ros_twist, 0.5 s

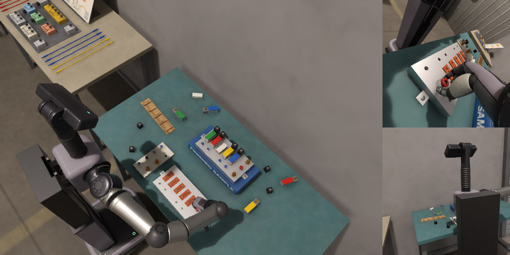R 366 -392 897, -1 -1 -100, -24 97 -1, 7, tips 12 25 104, 13 53 106, 5 37 59, -9 34 52. Base. Camera 65 -663 2323, 33 39 -86, 81 -59 4

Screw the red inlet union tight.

twist: {linear: {x: -0.001, y: 0.000, z: -0.001}, angular: {x: -0.04, y: 0.00, z: -1.99}}
gripper: {position: 0.000}
thumb: {thumb_x: 0.000, thumb_y: 0.000, thumb_z: 0.000}
index: {index_x: 0.000, index_y: -0.002, index_z: -0.002}
middle: {middle_x: 0.000, middle_y: 0.000, middle_z: -0.006}
ring: {ring_x: 0.000, ring_y: 0.002, ring_z: -0.005}
cmd_vel: {linear: {x: 0.000, y: 0.000}, angular: {z: 0.000}}
